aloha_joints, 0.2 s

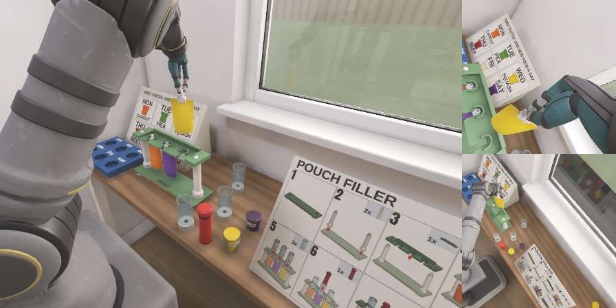R joints 32 31 78 91 -46 49 26, 503 241 356, 0 0 -100, 87 49 0, 1, tips 12 30 104, 18 41 105, 3 45 105. Torso joints 549. Base. Camera 59 -275 532, 70 51 -51, 61 -79 4
[0.553, 0.545, 1.369, 1.580, -0.809, 0.858, 0.456, 0.01, 0.012, 0.030, 0.104, 0.018, 0.041, 0.105, 0.003, 0.045, 0.105, 0.549, 0.000, 0.000, 0.000]

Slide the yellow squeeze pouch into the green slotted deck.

[0.628, 0.337, 1.403, 1.744, -0.786, 0.831, 0.766, 0.00, 0.013, 0.036, 0.103, 0.018, 0.040, 0.104, 0.004, 0.043, 0.104, 0.549, 0.000, 0.000, 0.000]
